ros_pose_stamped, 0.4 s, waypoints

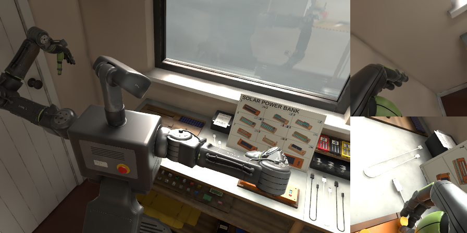R 289 -517 47, 1 2 -100, 83 56 2, 5, tips 14 38 124, 23 62 125, 7 53 124, -10 41 58, -21 40 52. L 401 444 396, 0 0 -100, -100 0 0, 96, tips 15 12 123, 21 -106 124, 4 -106 125, -13 -107 122, -28 -104 102. Base. Camera -596 -346 1006, 77 17 -62, 24 -97 3
right_pose: {position: {x: 0.2889, y: -0.5167, z: 0.0468}, orientation: {x: -0.470, y: -0.883, z: -0.009, w: 0.000}}
right_gripper: {position: 0.0047}
right_thumb: {thumb_x: 0.0142, thumb_y: 0.0379, thumb_z: 0.1235}
right_index: {index_x: 0.0232, index_y: 0.0624, index_z: 0.1250}
right_middle: {middle_x: 0.0065, middle_y: 0.0527, middle_z: 0.1244}
right_ring: {ring_x: -0.0099, ring_y: 0.0411, ring_z: 0.0577}
right_little: {little_x: -0.0213, little_y: 0.0400, little_z: 0.0523}
left_pose: {position: {x: 0.4005, y: 0.4443, z: 0.3955}, orientation: {x: 0.707, y: -0.707, z: 0.000, w: 0.000}}
left_gripper: {position: 0.0960}
left_thumb: {thumb_x: 0.0151, thumb_y: 0.0120, thumb_z: 0.1231}
left_index: {index_x: 0.0211, index_y: -0.1056, index_z: 0.1242}
left_middle: {middle_x: 0.0040, middle_y: -0.1062, middle_z: 0.1253}
left_ring: {ring_x: -0.0125, ring_y: -0.1069, ring_z: 0.1215}
left_little: {little_x: -0.0281, little_y: -0.1044, little_z: 0.1022}
base: {forward: 0.0000, left: 0.0000, turn_left: 0.000}

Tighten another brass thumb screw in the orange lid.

right_pose: {position: {x: 0.2880, y: -0.5146, z: 0.0486}, orientation: {x: -0.607, y: -0.795, z: -0.009, w: -0.004}}
right_gripper: {position: 0.0000}
right_thumb: {thumb_x: 0.0167, thumb_y: 0.0469, thumb_z: 0.1205}
right_index: {index_x: 0.0224, index_y: 0.0578, index_z: 0.1237}
right_middle: {middle_x: 0.0055, middle_y: 0.0511, middle_z: 0.1235}
right_ring: {ring_x: -0.0100, ring_y: 0.0424, ring_z: 0.0559}
right_little: {little_x: -0.0216, little_y: 0.0417, little_z: 0.0507}
left_pose: {position: {x: 0.4004, y: 0.4449, z: 0.3951}, orientation: {x: 0.707, y: -0.707, z: 0.000, w: 0.000}}
